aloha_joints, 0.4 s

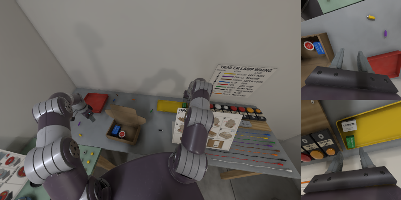R joints 37 62 12 59 3 34 -9, 529 -530 116, 20 -12 -97, 49 87 -1, 50. L joints 11 41 31 61 0 47 -61, 545 277 162, 1 0 -100, 77 64 0, 42. Torso joints 843. Base. Camera 19 -25 856, 62 -19 -76, -29 -96 0
[0.185, 0.714, 0.540, 1.056, 0.006, 0.823, -1.071, 0.45, 0.640, 1.082, 0.207, 1.023, 0.045, 0.594, -0.164, 0.53, 0.843, 0.000, 0.000, 0.000]

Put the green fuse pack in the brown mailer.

[0.184, 0.715, 0.539, 1.055, 0.006, 0.824, -1.071, 0.45, 0.658, 1.149, 0.196, 0.962, 0.041, 0.567, -0.101, 0.53, 0.843, 0.000, 0.000, 0.000]
